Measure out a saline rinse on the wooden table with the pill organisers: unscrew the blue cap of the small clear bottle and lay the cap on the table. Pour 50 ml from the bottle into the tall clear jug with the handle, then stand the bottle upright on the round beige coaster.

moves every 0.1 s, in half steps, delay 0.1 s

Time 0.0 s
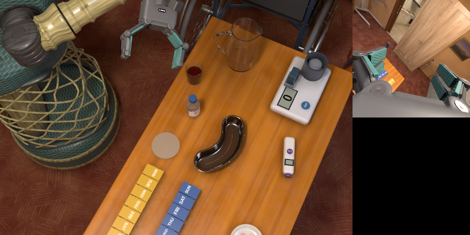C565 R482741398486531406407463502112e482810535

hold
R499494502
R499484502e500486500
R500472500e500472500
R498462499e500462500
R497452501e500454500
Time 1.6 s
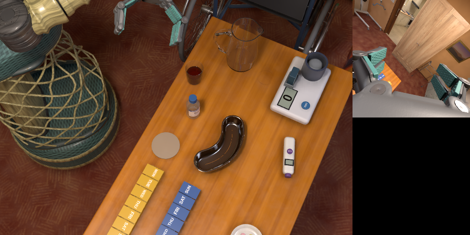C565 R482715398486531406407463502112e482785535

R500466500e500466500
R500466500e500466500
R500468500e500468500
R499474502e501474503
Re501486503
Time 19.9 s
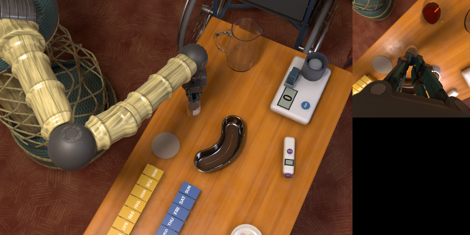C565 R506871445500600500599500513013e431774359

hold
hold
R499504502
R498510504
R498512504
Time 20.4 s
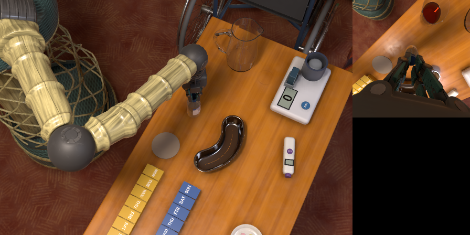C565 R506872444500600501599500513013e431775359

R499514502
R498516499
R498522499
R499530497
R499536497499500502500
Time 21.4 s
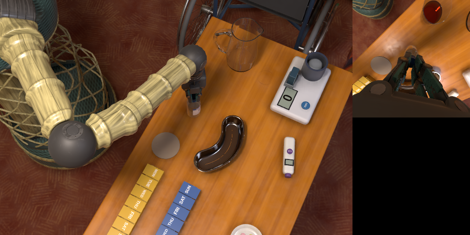C565 R506874445501600500599499513013e432773360

R497554492501468503500e506514501
R497556492501444503500e511512505
R505506498500502500500
R505506498500520500500
hold
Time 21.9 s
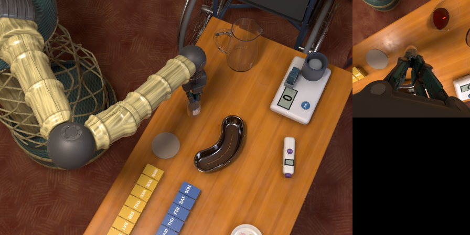C565 R506873445501600500596499527013e431775359

hold
hold
R500508500
hold
hold
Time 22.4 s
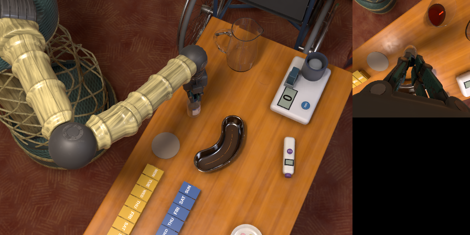C565 R507873445501600500597499526013e432774359

hold
R498502499499500502500
R498498499500500504500
R497494501
R495490502
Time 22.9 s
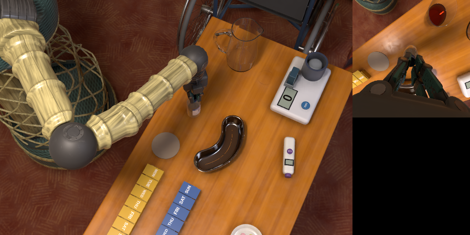C565 R507873444500600500597500526013e432774360

hold
hold
hold
hold
hold
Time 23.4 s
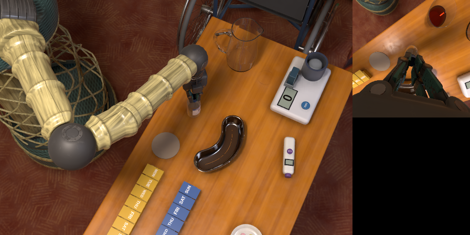C565 R506872444499600500597501526013e431774359

R498502504
R498506504
R497512501
R498516499
R497518496
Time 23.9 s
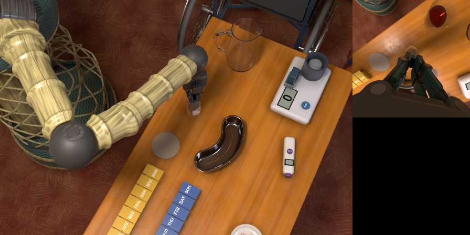C565 R506873445499600500597501526013e432774360

R497526496e505508503
R498532495e507508503
R498538495499496502500e509506504
R498540495499478502500
R498540495499458502500
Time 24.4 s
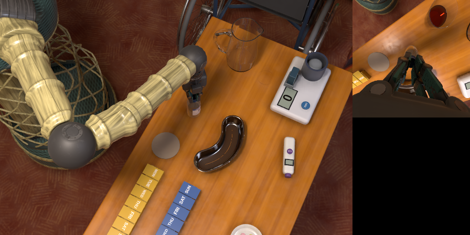C565 R506873445501600500596499527013e432774360

R498540495500440504500
R498540495500434504500
R498540495499456502500e509508504
Re504508500
hold
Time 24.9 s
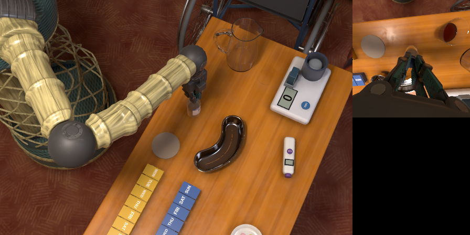C565 R506873445501600500575500566013e432774360

hold
R498538495500472504500
R498534495500446504500
R497530496499440502500e505502503
R499522497499446502500e505502503
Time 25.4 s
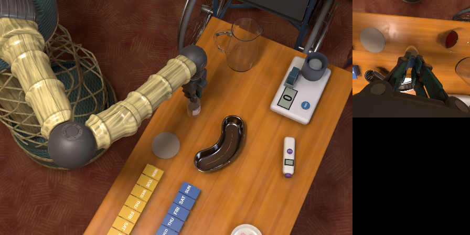C565 R506873445500600500560500580013e432774360

R500514500501462503500e505500503
R499504502499478502500
R499498502500488500500
R499494502500500500529
R499492502500532500500
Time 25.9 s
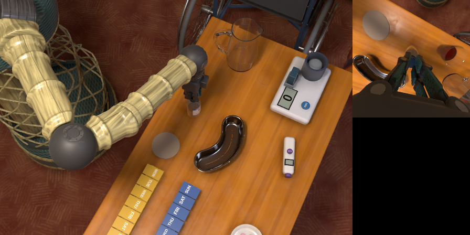C565 R506873445500600500532500595013e431775359

R501494503500562500500
R500500500500584500500e503500504
R501504498497594501500e504502502
R499512497498594499500
R500518500500586500500
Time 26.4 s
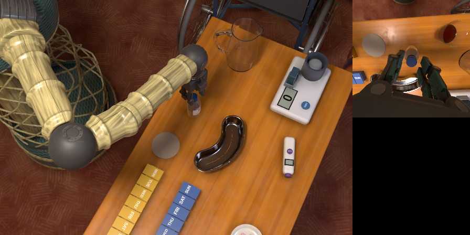C565 R506872444499600500580501560042e432774359

R499518502500564500500
R499514502500538500500
R499510502500518500500
hold
hold
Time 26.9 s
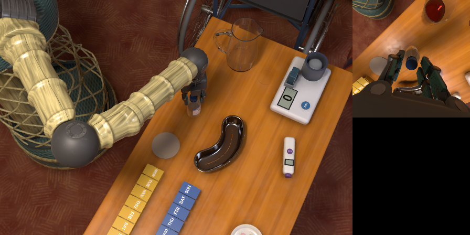C565 R506877444499600500599501513042e433773361

hold
R499498502500500500488
R499498502500500500460
R499500502500500500460
R499500502
hold
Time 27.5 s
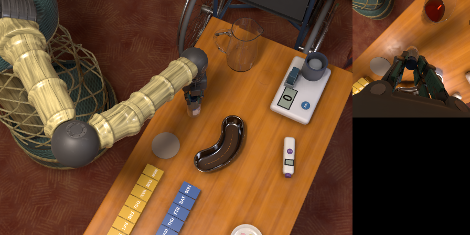C565 R506877444499600500599501513025e433773361

hold
R500506500
R498512499
R499518497
R497524496500498500500
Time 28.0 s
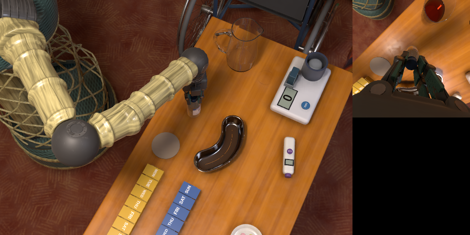C565 R506877445499600500599501513024e434773361

R497528496500490500500e503512499
R497530496500478500500
R497532496500460500500
R497532496500442500500
R497532496500420500500e504506502
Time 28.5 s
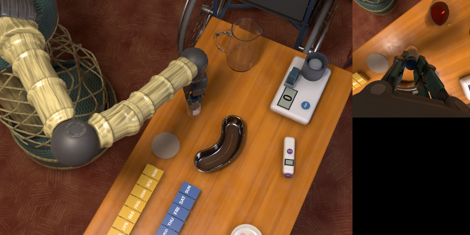C565 R506877445500600500595500530024e434773361

R499532497500402500500e507508503
R499530497499396502500e509502504
R499530497499394502500e507498503
R498528499502394501500e506498505
R498526499502396501500e508500506
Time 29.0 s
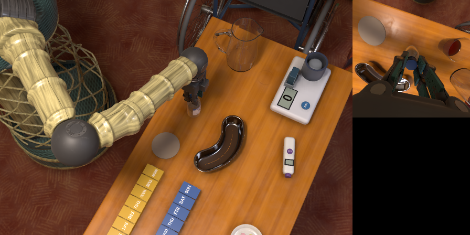C565 R506876445500600500538500592024e434773361

R498526499499394502500e509504504
R497526501501394503500
R497524501502394501500
R497524501502394501500e504502502
R497524501501394503500e505500503
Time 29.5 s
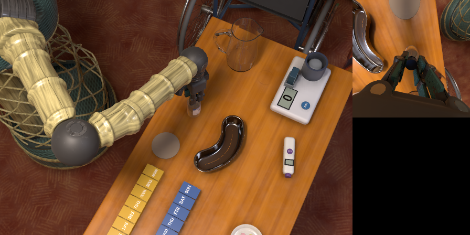C565 R506876445500600500445501583024e434772361

R497524501501396503500e505500503
R496524500501396503500e505504503
R496524500501394503500e505504503
R496524500501394503500e505504503
R496524500501394503500e505506503
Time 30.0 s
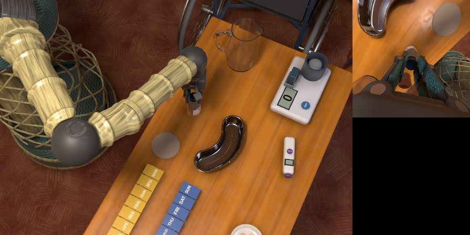C565 R506876445501600499400501500024e434773361

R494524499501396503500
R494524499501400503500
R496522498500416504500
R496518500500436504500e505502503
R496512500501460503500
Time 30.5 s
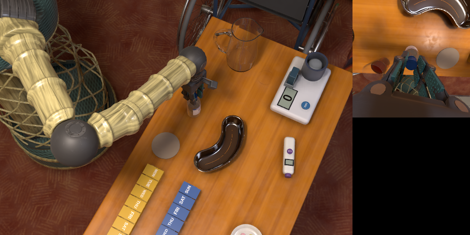C565 R506876445501600500439500421024e434772361

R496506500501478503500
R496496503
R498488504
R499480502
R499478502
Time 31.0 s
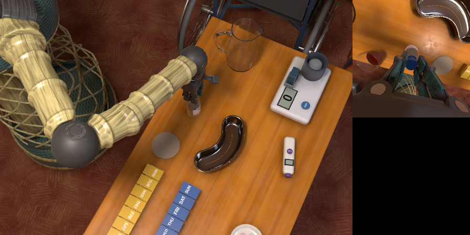C565 R506875445499600500455500410024e433773360

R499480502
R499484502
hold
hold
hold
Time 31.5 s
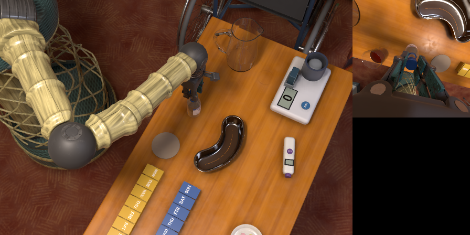C565 R506870445499600500455500410026e431773359

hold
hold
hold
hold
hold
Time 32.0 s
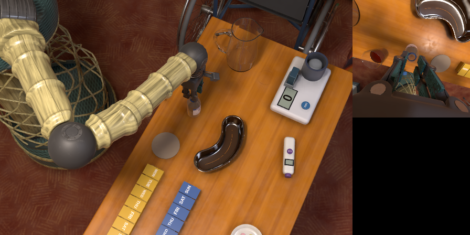C565 R506870445499600500455500410023e431773360

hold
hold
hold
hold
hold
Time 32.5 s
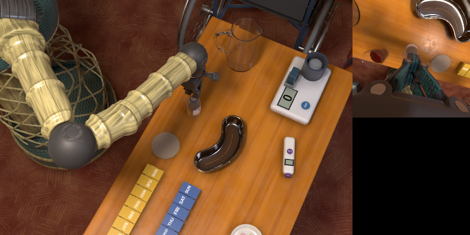C565 R506870445499600500455500410000e431773360

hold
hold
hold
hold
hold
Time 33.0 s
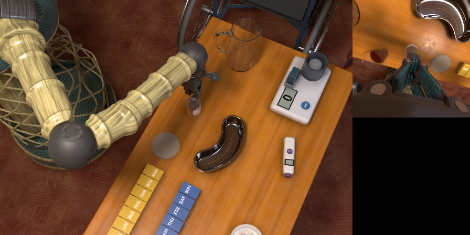C565 R506870445499600500455500410000e431773360

R500490500500510500530
R499478502500524500540
R496468505498542499540
R491464509498560499540e493500497
R486464516500576500521e493502497
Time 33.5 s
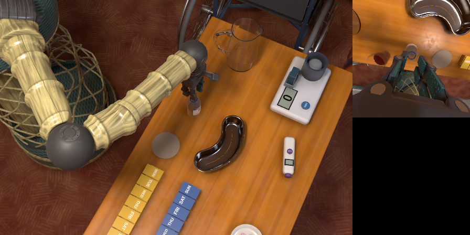C565 R505867445499600500440500420039e430773359

R480470519500588500521e495498497
R476478524498592499500e501494503
R472486527500592500518e502486505
R471488529500592500500e504486506
R469486530500592500509e504486506
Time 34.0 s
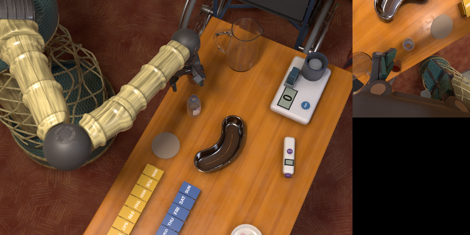C565 R500860451500600500401500488086e429772358

R469488530499592502500e507484508
R469488530499592502505
R468490531500592500500
R468488531500588500505e507480510
R467488533500588500500e510482511
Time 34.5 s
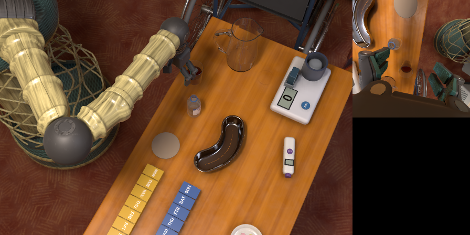C565 R491856459500600500427500568101e430766360

R467488533500588500506
R467488533500586500500
R465486532500588500500e508470515
R468488531500582500500e509476513
R471490529500572500500e511478514
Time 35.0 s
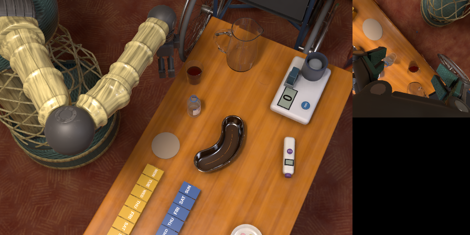C565 R482853467500600499501501600112e433759364

R479492521500556500500e509480513
R485494513502538501500e501486507
R492496507502520501500e499494502
hold
hold
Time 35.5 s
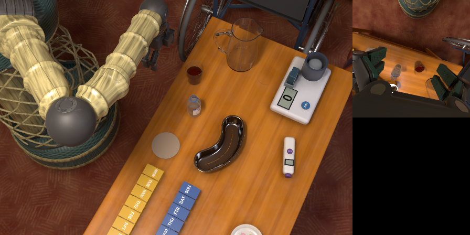C565 R477851472500600500546500589112e435754367

hold
hold
R497502501
R499512502e502512501
R500530500e502528501
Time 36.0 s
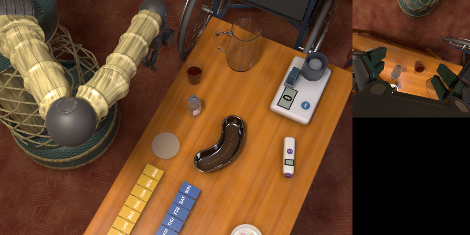C565 R477852472500600500546500589112e435754367

R500544500e504536502
R500542500e503536504
R499538502e501536503
R499538502e500540500
R500532500e498538499
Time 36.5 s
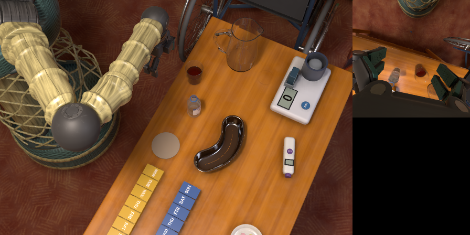C565 R477863472499600500546500589112e435763367

R500516500e495532497
hold
hold
R499500502
hold
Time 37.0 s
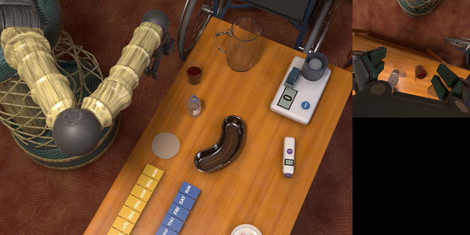C565 R477866472500600500546500589112e435769367

hold
R495506506501504503500
R486514516501508507500
R475528530501516516500
R464542545504524524500
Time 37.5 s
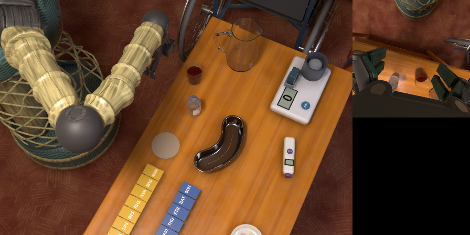C565 R475869474496600501550502587112e436768368

R455552554506532529500e560496548
R448560560507536532500e564512547
R447562561507538532500e563518545
R447564561507538532500e561528544
R445566561506538534500e560538541
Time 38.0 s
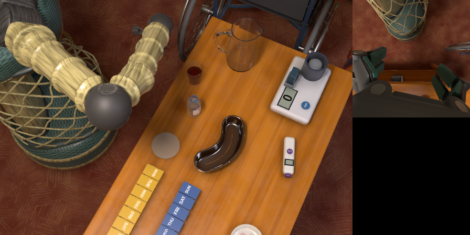C565 R462884490470595511572515567112e453766382

R444568558507540532500e555546539
R446568554504540529500e549552532
R446570550503540528500
R445574547503542528500
R446576541502542525500e537568526
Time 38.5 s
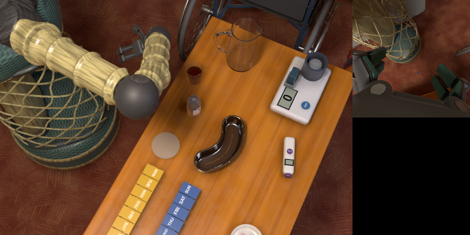C565 R447903504451583528585537539112e469778394

R446580535499542522500e536564528
R450582527496542518500e536560537
R451584519494540513500e537550544
R453584511491538509500e545534565
R459578503490536507500e555512600
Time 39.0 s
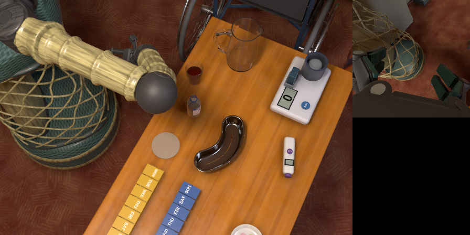C565 R433926512451576543585553504112e480793405

R467574496488532503500
R472570489486528498500
R474566484486524496500e542520610
R479564479486522496500e532532601
R482562476485520495500e528534592
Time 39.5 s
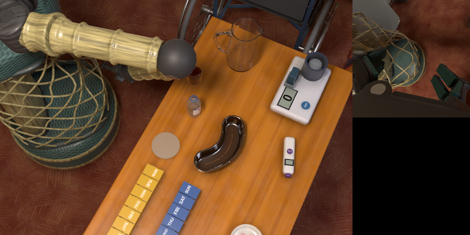C565 R425946510463580546581552475112e494798434

R484548482487514494500
R489534486489510495500
R493518490
R497506496498502499500
hold
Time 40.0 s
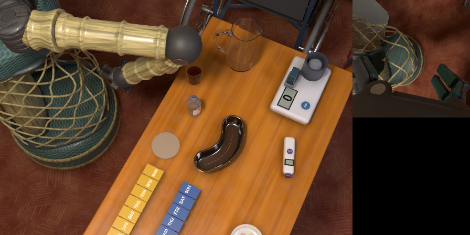C565 R422956505470585543580547462112e498806451

hold
R500510496495504497500
R501524489488510497500
R501542478481516493500
R502560468473522492500
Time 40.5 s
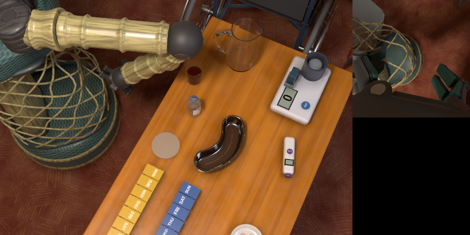C565 R423959504474588539578543455112e499807456

R502574461467526489500e504560597
R503580460466526488500
R502584457467522487500
R502584459469516486500e485582584
R501586461474508484500e484586554
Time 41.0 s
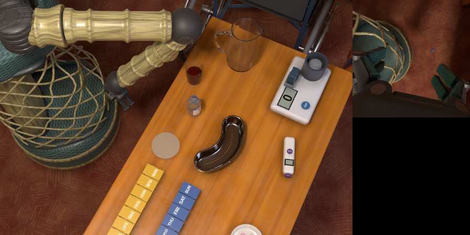C565 R423980493490598516569518430112e499823480

R501588461479500484500e476592551
R502590463484492482500e472594555
R502586468489486482500e468592554
R502580472493480481500e466588546
R504572478497478483500e466578535
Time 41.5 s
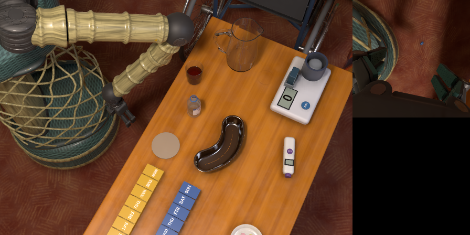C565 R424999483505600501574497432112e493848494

R503554484497482488500e471560524
R502534490499488493500e482536516
R500516496500492496500e489520510
R501504498
hold
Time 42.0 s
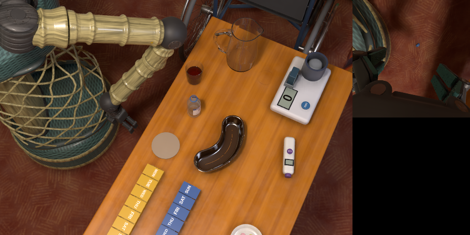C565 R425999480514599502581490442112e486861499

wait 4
R501500498
hold
hold
hold
R503504495496496498486
R505512485492488494471
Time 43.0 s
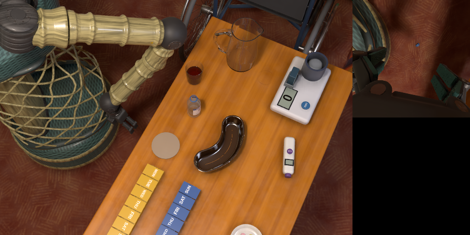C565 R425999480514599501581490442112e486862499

R511522472488478488500
R516530461483468483470
R524538454480462482500e447556572
R525544450476458480483
R527548451476458480500
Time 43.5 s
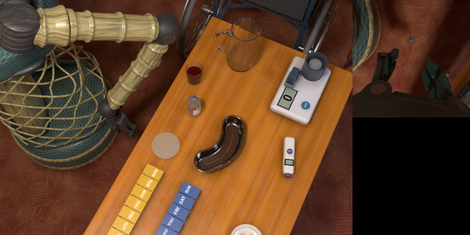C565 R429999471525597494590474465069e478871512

R529554452477456483500
R531562457482458487500e435572527
R532570469485462493500e439566512
R532578484493468501500e458554491
R529582500500474509500e474542475
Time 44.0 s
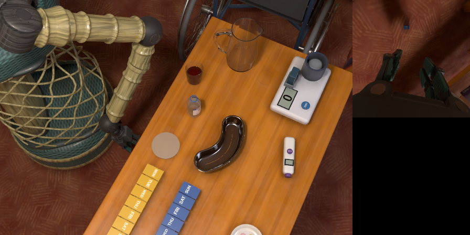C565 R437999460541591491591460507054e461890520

R526582516507480519500e491528467
R521578530511486523500e501518461
R517576539510490527500e503514460
R514574546507492528500e502514461
R513572548503492528500e498516466
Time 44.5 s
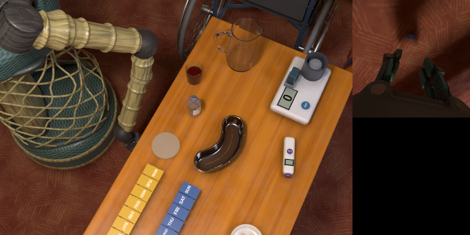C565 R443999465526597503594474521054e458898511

R507568547499490526500
R507562543494488522500
R506552538494488517500
R503536528496492514500
R504520515496496509500
